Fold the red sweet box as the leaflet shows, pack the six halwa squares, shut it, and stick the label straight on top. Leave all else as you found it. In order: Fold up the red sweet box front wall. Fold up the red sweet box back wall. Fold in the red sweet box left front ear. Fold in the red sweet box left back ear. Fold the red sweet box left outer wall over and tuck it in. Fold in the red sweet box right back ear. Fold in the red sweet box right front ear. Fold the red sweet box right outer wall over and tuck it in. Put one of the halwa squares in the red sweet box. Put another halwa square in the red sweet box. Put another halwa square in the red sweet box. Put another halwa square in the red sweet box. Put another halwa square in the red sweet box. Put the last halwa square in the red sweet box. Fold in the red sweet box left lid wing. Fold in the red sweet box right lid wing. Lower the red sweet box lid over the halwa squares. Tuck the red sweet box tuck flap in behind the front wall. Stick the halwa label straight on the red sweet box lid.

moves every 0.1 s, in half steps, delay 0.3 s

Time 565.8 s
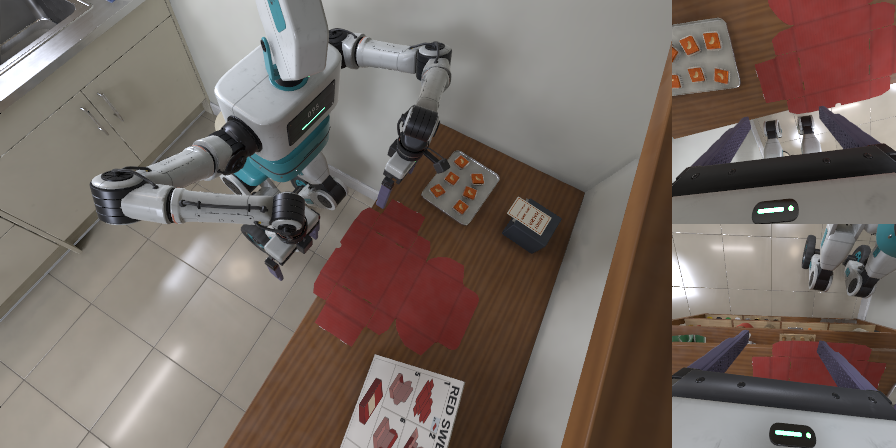C566 R489714318500600500560500580128e414643322 L555708367500600500440500420128e576663436

hold
R500494500 L500494500
R500482500e500482500 L500482500e500482500
R500466500e500464500 L500466500e500464500
R500454500e500456500 L500454500e500456500
R500448500e501456503 L500448500e498454499
R500454500e499458502 L500454500e498456499
R500460500e500460500 L500460500e500460500
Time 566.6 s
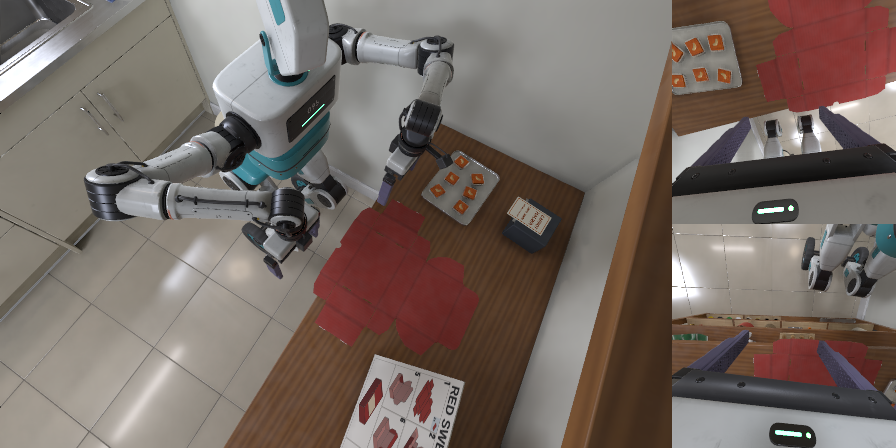C566 R489708318500600500560500580128e414639322 L555702367500600500440500420128e575659436

R500466500e501462498 L500464500e500462500
R500476500e500464496 L500474500e504468500
R500490500
hold
hold
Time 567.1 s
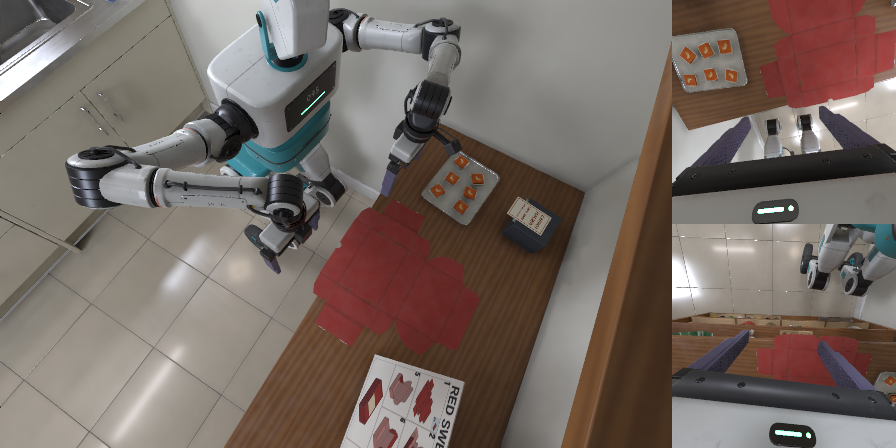C566 R489697318500600500560500580128e414627322 L555690367500600500440500420128e575647436

hold
hold
hold
B500500496
B500500489
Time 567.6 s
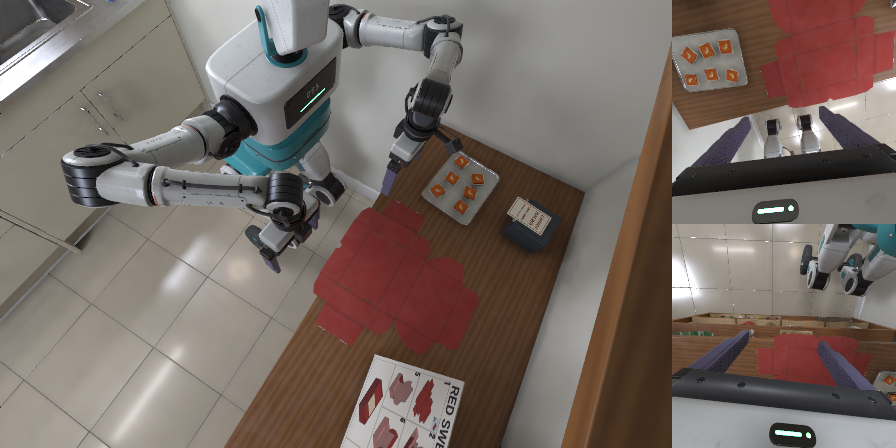C566 R489696318500600500560500580128e414625322 L555690368500600500440500420128e576645436

B501500482
B501500476
R498500499 L499500497 B502500470
R497500501 L498500499 B502500464
B502500458
B502500452
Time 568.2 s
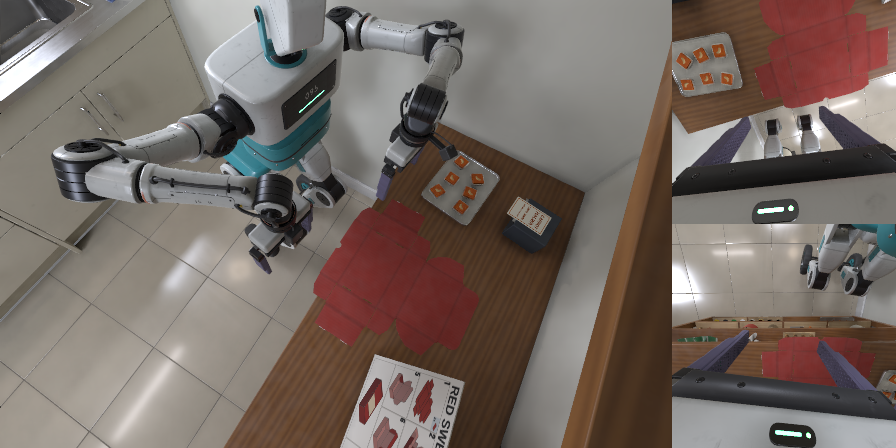C566 R484696317500600500564500577128e409625325 L552690363500600500436500423128e576645430

B502500447
L498500499 B502500442
B503500437
B503500433
R498500499 B503499430
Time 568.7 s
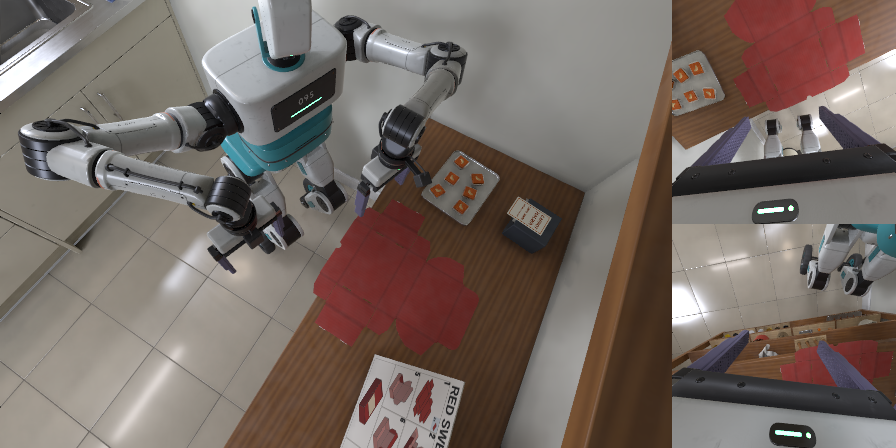C566 R464696315500600500576500565128e392625335 L539690349500600500424500435128e574645411

B503499426
B503500423
B504500421
L500500500 B504500420
B504500418
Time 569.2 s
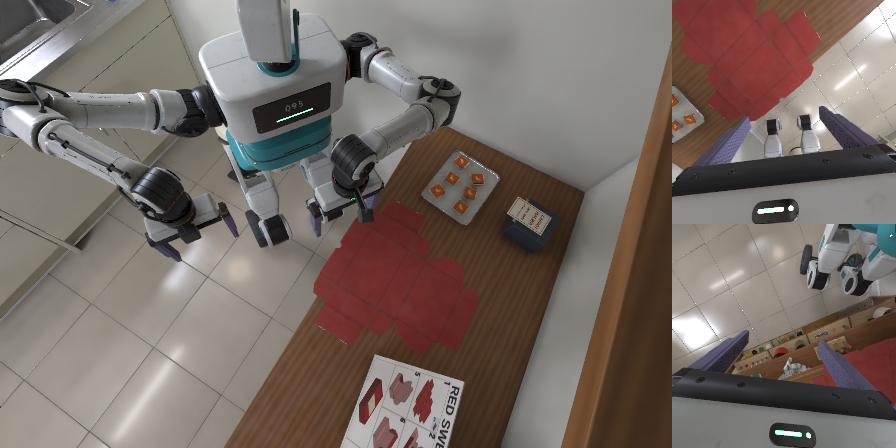C566 R434696319500600500590500543128e369625358 L515690332500600500410500457128e565645383

B503500417
B503500417
B504499417
B504499418
B504500420
